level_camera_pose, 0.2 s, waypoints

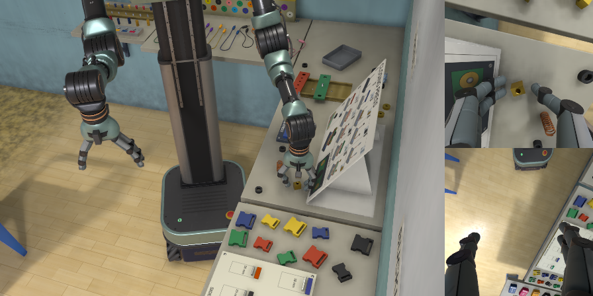R -342 780 814, 0 100 0, 100 0 7, 126, tips 0 -75 146, 12 74 147, -12 74 147. L 158 1075 974, 0 100 1, -98 0 17, 40, tips 0 29 146, 12 -28 147, -12 -28 147. Base. Camera 1102, -5 68 73, 100 8 0
R414695453500600500600500507126t500500500i500500500m500500500 L539769493500600501402500517040t500500500i500500500m500500500 B500500500

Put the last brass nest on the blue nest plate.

R414695454500600500600500507126 L539769493500600500402500518031t500487500i500495500m500514500
